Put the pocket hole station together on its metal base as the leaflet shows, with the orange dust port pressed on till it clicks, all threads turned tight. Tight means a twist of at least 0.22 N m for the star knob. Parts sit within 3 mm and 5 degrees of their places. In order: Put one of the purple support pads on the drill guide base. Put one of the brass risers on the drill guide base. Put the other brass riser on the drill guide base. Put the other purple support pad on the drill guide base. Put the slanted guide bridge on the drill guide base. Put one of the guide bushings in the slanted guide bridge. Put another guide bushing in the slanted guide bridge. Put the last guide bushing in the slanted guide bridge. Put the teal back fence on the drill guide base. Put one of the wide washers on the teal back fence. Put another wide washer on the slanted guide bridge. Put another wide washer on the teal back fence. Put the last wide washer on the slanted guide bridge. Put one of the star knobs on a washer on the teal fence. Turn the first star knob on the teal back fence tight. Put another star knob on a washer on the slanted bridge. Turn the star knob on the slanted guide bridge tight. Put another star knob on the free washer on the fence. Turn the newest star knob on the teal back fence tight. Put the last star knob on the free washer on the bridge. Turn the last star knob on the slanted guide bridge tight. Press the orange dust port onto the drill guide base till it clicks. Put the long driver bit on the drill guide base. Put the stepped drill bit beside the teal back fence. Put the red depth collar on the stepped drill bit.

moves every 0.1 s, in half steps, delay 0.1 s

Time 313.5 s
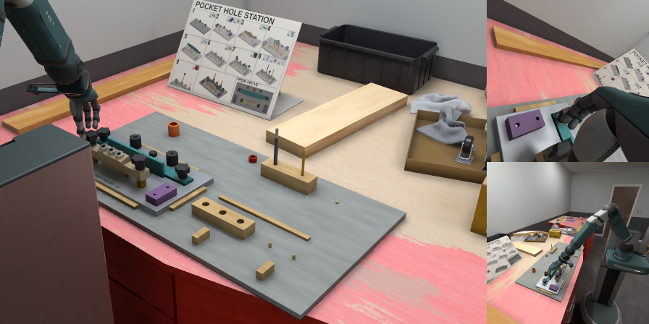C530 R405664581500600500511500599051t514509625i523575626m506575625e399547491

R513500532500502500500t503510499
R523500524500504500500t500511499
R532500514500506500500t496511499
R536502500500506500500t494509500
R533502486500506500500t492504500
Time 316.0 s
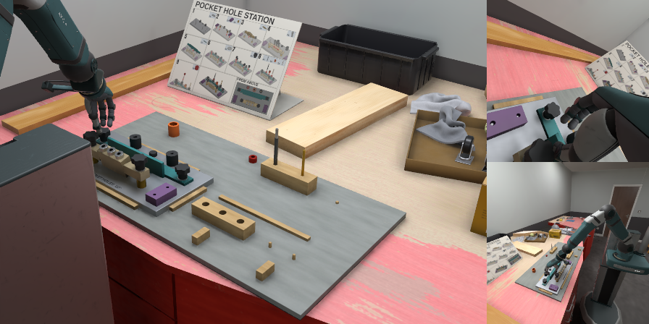C530 R414664582500600500517500598031t513529623i523575626m506575625e402549492

R476504472500496500500t500487502
R469502483500494500500t503488502
R463502498500492500500t507491501
R466502512500492500500t509496501
R474502522t510500501
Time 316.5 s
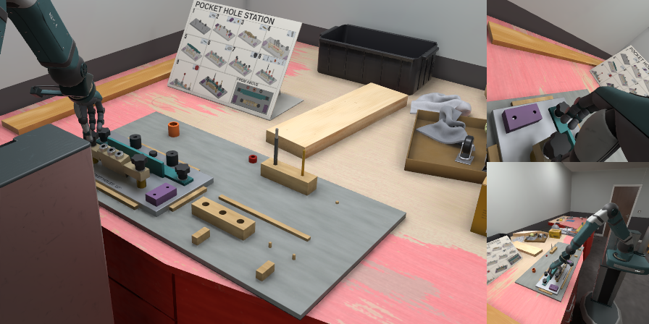C530 R408665578500600500513500599048t508512624i523575626m506575625e400547490

R487500530t509505500
R500500532t508509500
R509500533t505512500
R505498528t502515499
R498496524500498500500t498518499
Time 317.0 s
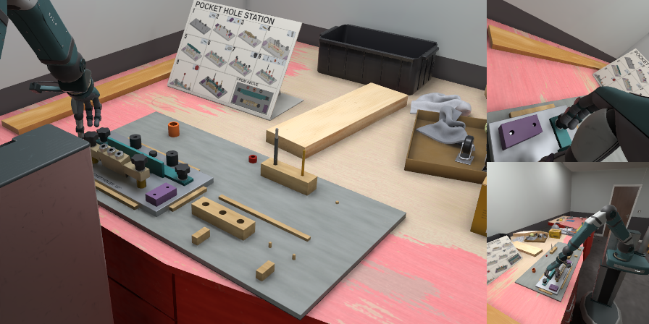C530 R406665585500600500512500599055t522505625i523575626m506575625e399550494

R495496516t496518498
Rt496503500
Rt496497500
hold
R499498498t498495500i500502499m500501500
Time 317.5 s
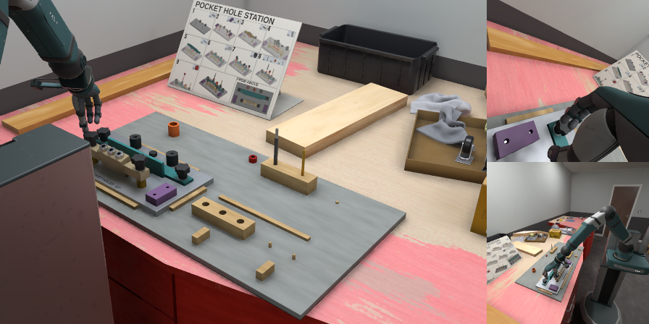C530 R405664587500600500511500599039t516521624i523574626m506575625e399551495

R501486496501494496500
R500474487502486489500i500502500
R502476470505466473500
R504490450507448458500
R506502443507442451500
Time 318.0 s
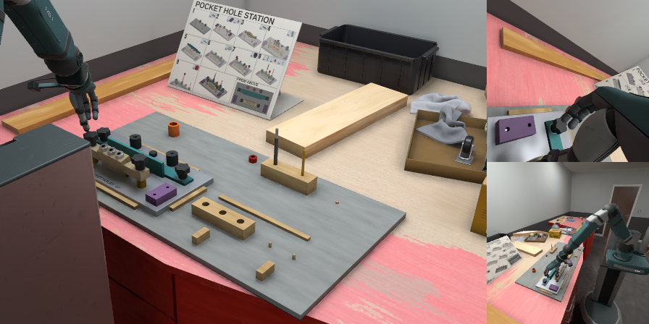C530 R406660583513599504494497600044t515518624i523577625m506576625e398548491

R505510447505448454500
R503522465502466470500
R503532484502486487500
R501524497
hold
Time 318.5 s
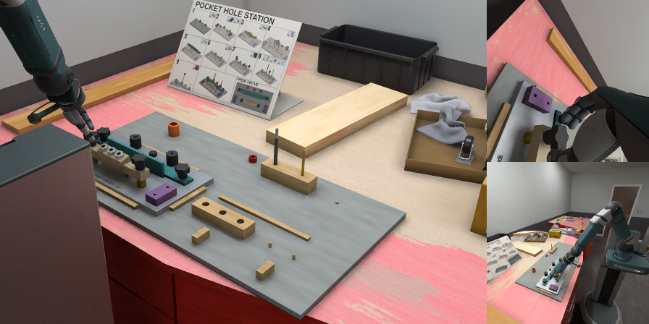C530 R408665574536592515463499593044t515517624i523577626m506576625e398545487

R500500500
hold
hold
hold
Rt500505500i500495500m500496500
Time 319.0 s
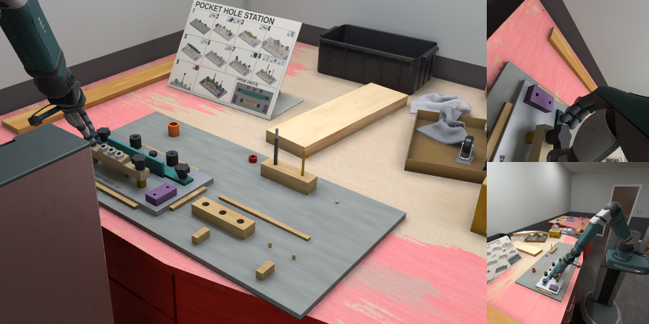C530 R408665575536592515463499593044t515517624i523577626m506576625e398545488

hold
Ri500495500m500496500
Rt500504500i500495500m500496500
Ri500495500m500496500
Rt500503500i500495500m500496500
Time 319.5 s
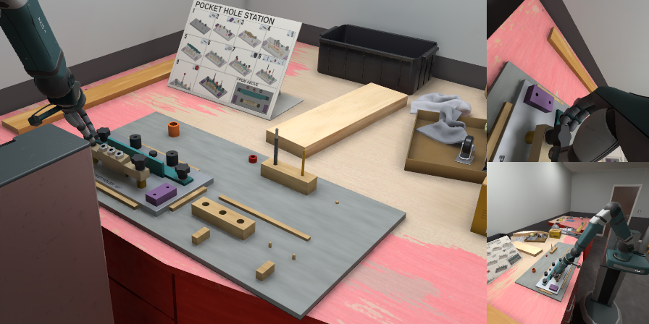C530 R408665574536592515463499593033t515523624i523570626m506571625e398545488

Rt500503500i500494500m500496500
Rt500499500i500500499m500496500
Rm500496500
R500500500t500504499i500495499m500499499
Rt501513498i499491499m500495498
Rt501514497i499491499
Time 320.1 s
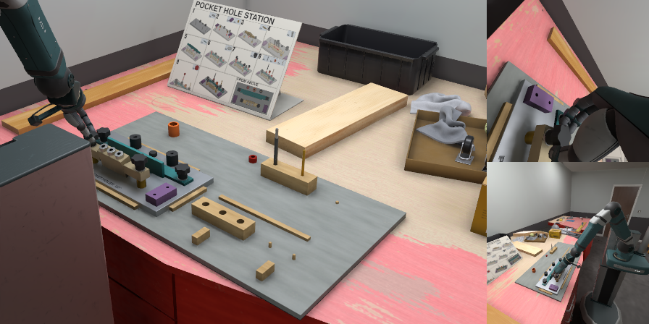C530 R408665575536592515463499593029t515523624i524568625m506567625e398545488

Rt501515497i499491498m500494498
Rt501515496m500493497
Rt501516496i499490497m500492497
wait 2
R503500501495510510500t501517495i498490497
R503498503492524520500t501519495i498489497m500491497
R505498502492532526500t501521494i498488497
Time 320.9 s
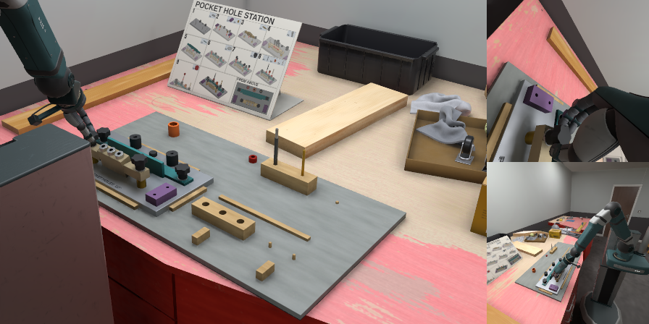C530 R408665575534593513466500594025t516526624i525565625m506566625e398545488

R505498502493536528500t503523493i498487496m499490496
R507498502495538529500
R509498501497540528500t506523493m499490497
R508498499499540528500t507523493
R508498499502540529500
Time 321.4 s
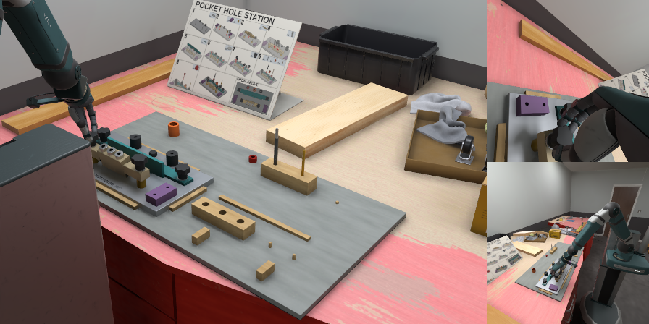C530 R408665575512599501496500600024t512526624i525563625m506566624e399546489

R509500497503540528500
R509500497505540528500
R509500495507540527500t509522493i497489496
R509500495510540528500
R509502495512540528500
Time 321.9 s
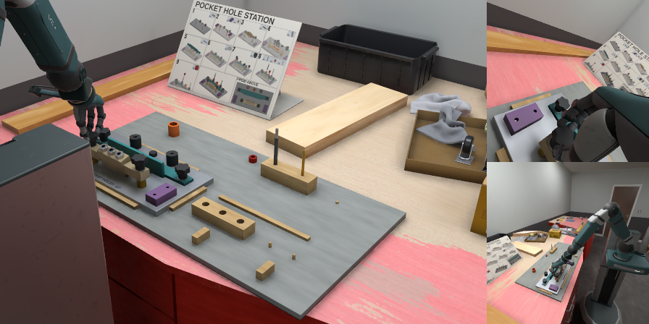C530 R408665575489599504531500595024t512527624i525563625m506567625e400546488

R508502493514538527500
R508502493513534525500
R508502493512530523500t510521494i496488496m499488497
R506500494509520514500
hold
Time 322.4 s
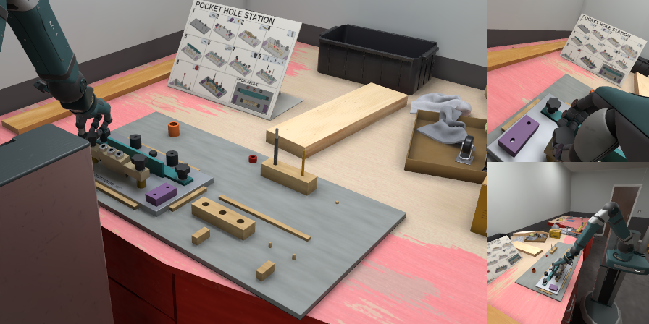C530 R408665575471593521558500582023t512527623i525564625m506567625e401546488

Rt511521494i497487495m500487496
hold
Rt508516496i498490497m500490497
Rt502505499i499497499m499497499
Rt499499500i500501500m499501500
Rt499497500i499503500m499503500
Rt500495500i499505500m500505500
Rt501492500i500510499m500508500
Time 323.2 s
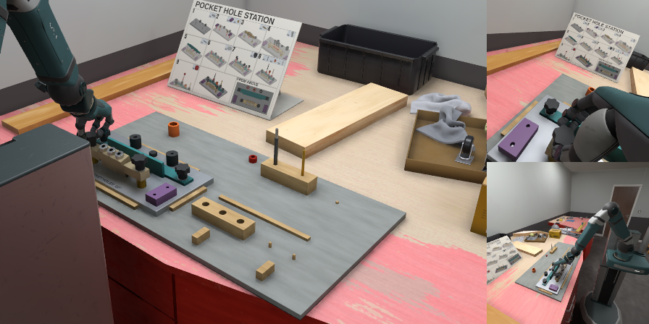C530 R408665575469592523560500580029t513525624i525568626m506570625e401546488

Rt502494500i499510499m501505500
R500500500500500500500i499506499m501502500
Ri499501500
Ri500498500m500499500
hold
Ri500499500
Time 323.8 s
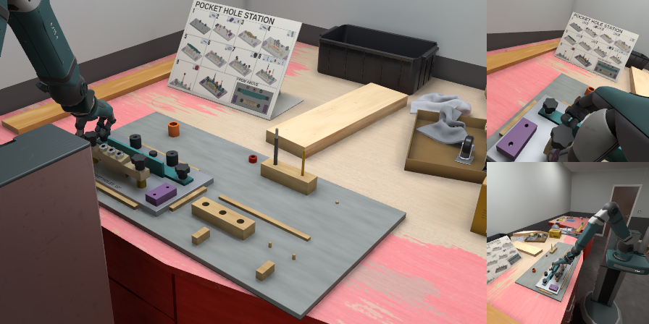C530 R409665574469592523561500579042t515519624i524575625m507575625e402545488

hold
R500496500t501498500i500502500m500502500
R500478500
R504458505499500498500
R527454529497496492500
R554462558493492486500
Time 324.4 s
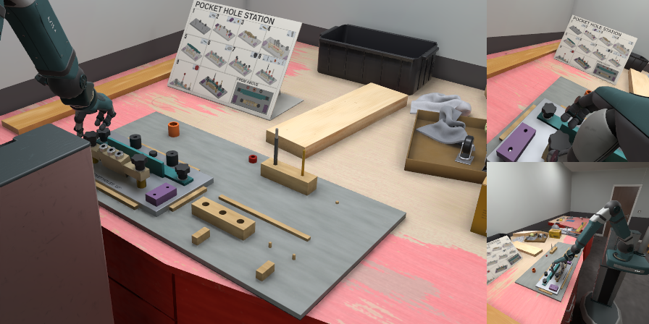C530 R410660575470592523560500580045t515517624i524577625m507577625e401544485

R573478578492488482500
R580488587491486480500
R580494585491486480500
R580498585492486482500
R582502584490484482500
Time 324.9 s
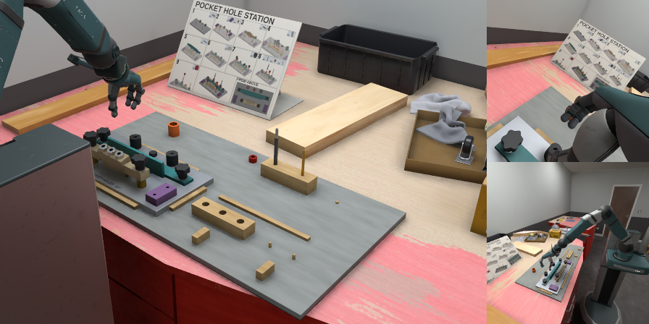C530 R428655595483598513551498586046t515517624i524577625m507577625e407550493

R582506584490482482500
R581518582492482482500
R575536578492484484500
R563560565494486487500
R547576550496488489500
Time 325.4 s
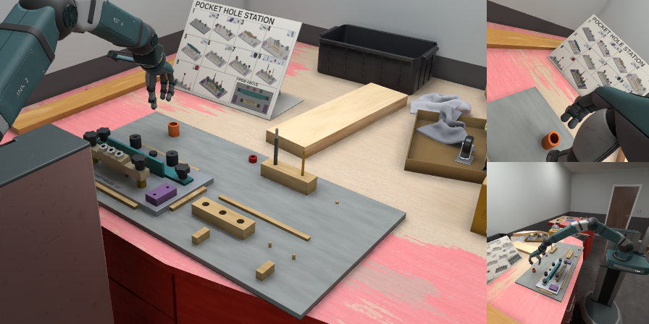C530 R448661615496600501537500593046t515517624i524577625m507577625e416571508

R527574529
R512556511
R505532502502500499500
hold
R500502500
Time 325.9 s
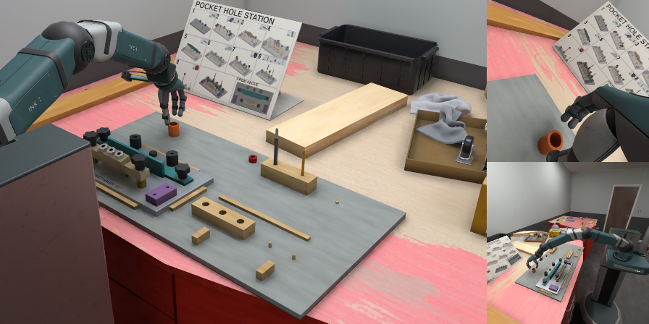C530 R454674620500600500533500594046t515517624i524577625m507577625e420589514

hold
R499502498
R500514500
R500526500
R500532500
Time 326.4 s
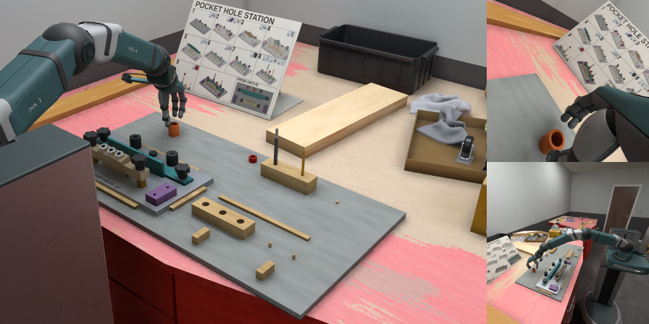C530 R454676620500600500534500594046t515517624i524577625m507577625e420590514

R500528500
R500516500
R500506500
hold
hold
Rt500505500i500495500m500495500
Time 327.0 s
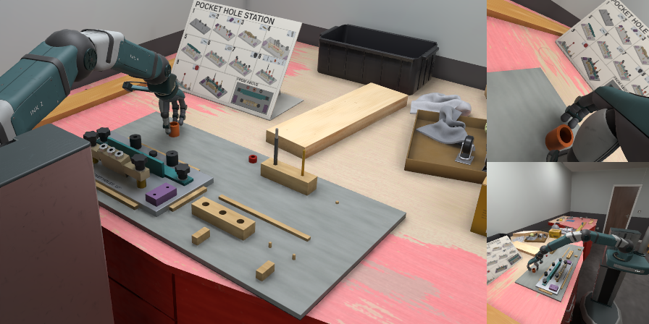C530 R454681620500600500534500594046t515517624i524577625m507577625e420594515

hold
hold
Rt500503500i500495500m500495500
Rt500503500m500495500
Ri500495500
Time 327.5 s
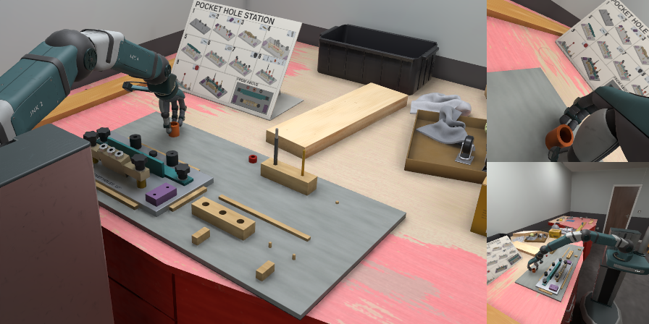C530 R454681620500600500534500594034t516522624i524571625m506571625e420593515

Rt499503500i500495500m500495500
Rt499503500i500495500m500495500
Ri500495500
Rt500498500i500495500m500501500
Rt501505499i499498499m500498499
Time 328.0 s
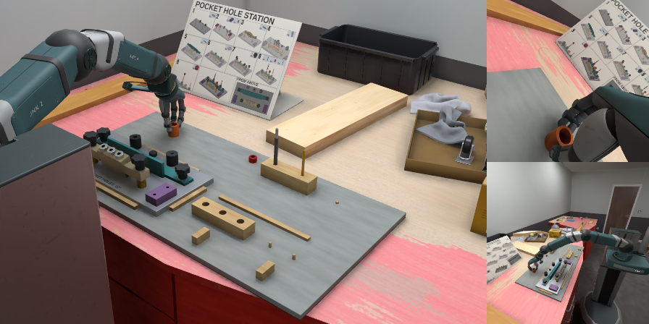C530 R454681620500600500534500594026t515524624i524565626m506565625e420593515

Rt502517496i498494498m500493497
Rt502522494i498493497m499490496
Rt501517496i499493498m499493497
Rt501518495i499491497m499491496
hold
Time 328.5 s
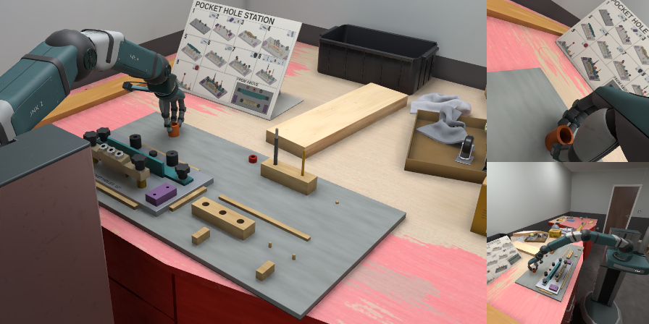C530 R454681620500600500534500594023t515526624i524564625m506565625e420593515

Rm500491497
hold
hold
R499480496
R495462487
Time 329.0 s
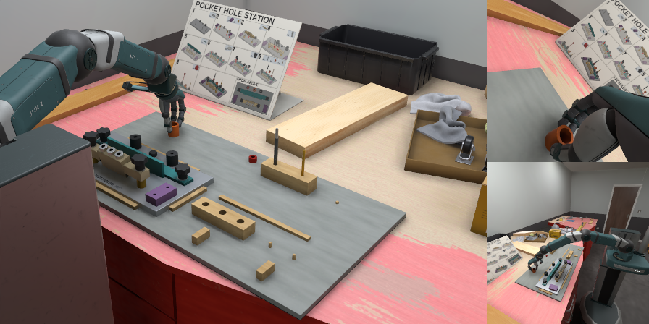C530 R454681620500600500534500594023t515526624i524564625m506564625e420593515

R489456455
R480468422
R474476399500502500500t501519494
R472482393t501522493i498490497m500490496
R474488393498502501500t501524492i498488496m500488495
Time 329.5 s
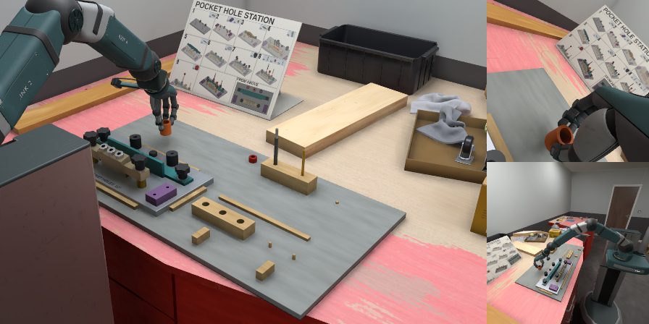C530 R449672604500600501534499594023t515526624i524564625m506564625e418573508

R475494401t501525492
R480504424
R487512450
R493512475
hold
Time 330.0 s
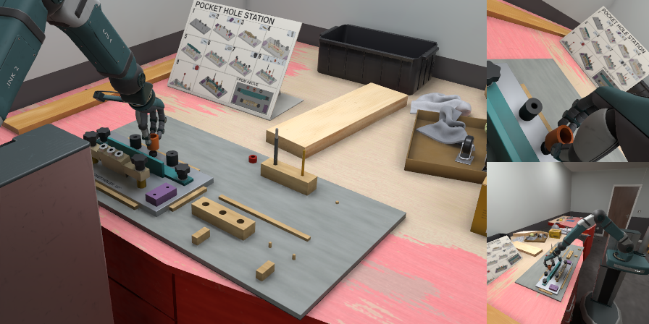C530 R444672585500600501535499594023t515527624i524564625m506564625e416558498

R500500500498500501500
hold
hold
R499506498499498498500
R499510498501496497500
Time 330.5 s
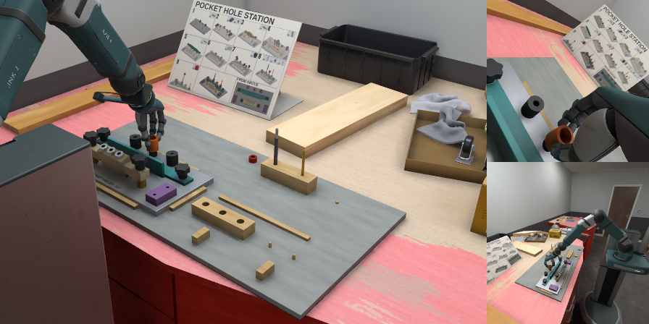C530 R444673584500600500535500594023t515527624i524564625m506564625e416558498

R499514498501498497500
R500512500
hold
hold
hold
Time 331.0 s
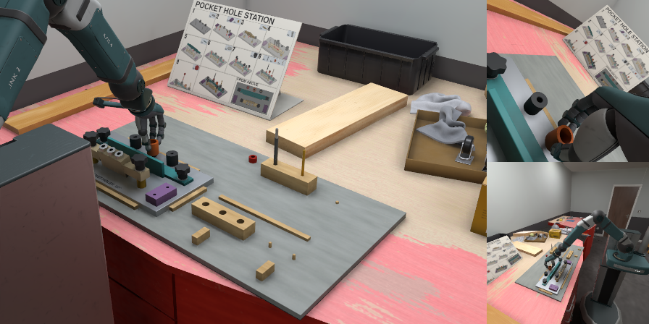C530 R444675584501600500534499594023t515527624i524564625m506564625e416559499

R500506500
R500512500
R500514500
R500514500
R500518500
R500522500
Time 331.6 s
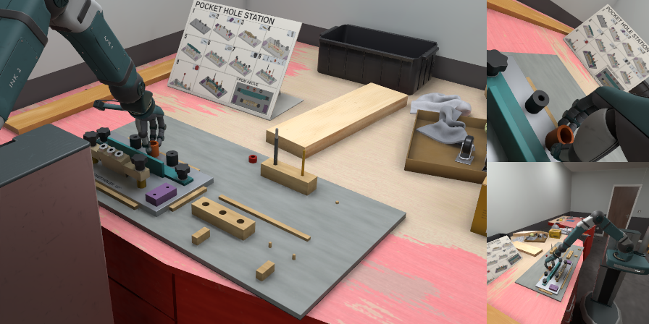C530 R444677584502600500534499594022t515527624i524564625m506564625e416560500

R500526500
R500530500
Rt503526491
hold
R499526498
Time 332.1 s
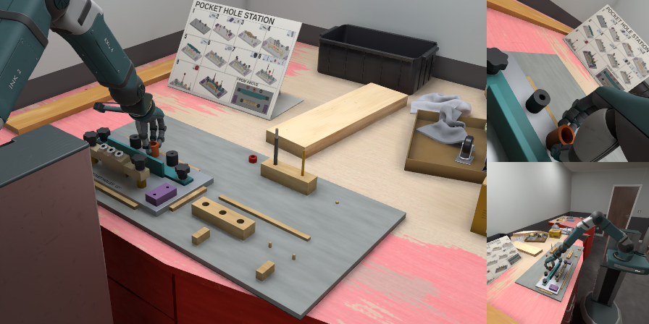C530 R444678584502600501534498594022t514526624i524562624m506563623e416561500

hold
R499524498
R499516498
R499506498
R499496498
R499490498
R499490498
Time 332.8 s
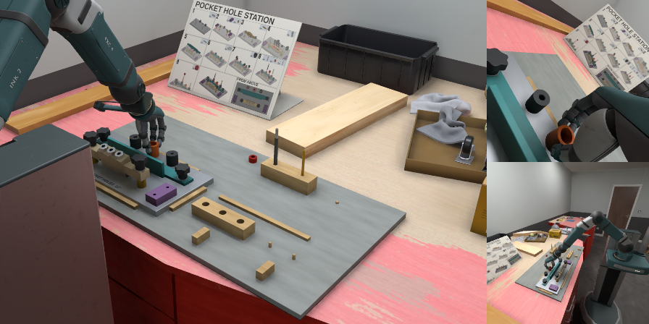C530 R444677584502600500534499594022t514526624i524563624m506564624e416560500

hold
hold
Rt501513497i499494499m500493498
Rt500499500i500499500m500499500
Rt500498500i500502500m500502500
Rt500496500i500504500m500504500
